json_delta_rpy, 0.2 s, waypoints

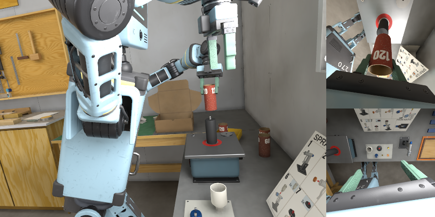R 357 -298 514, 0 0 -100, 0 -100 0, 110. L 430 104 385, -19 -38 -91, 89 -45 0, 52. Base. Camera 194 -794 531, 2 98 -21, 99 -5 -12

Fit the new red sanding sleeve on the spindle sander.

{"right": {"position": {"x": 0.5, "y": -0.1, "z": 0.0}}, "left": {"position": {"x": -6.5, "y": 0.4, "z": -17.0}, "rotation": {"roll": 0.3, "pitch": 0.6, "yaw": -1.2}, "grip": 0.46}, "base": {"forward": -0.2, "left": -0.1, "turn_left": 0.0}}
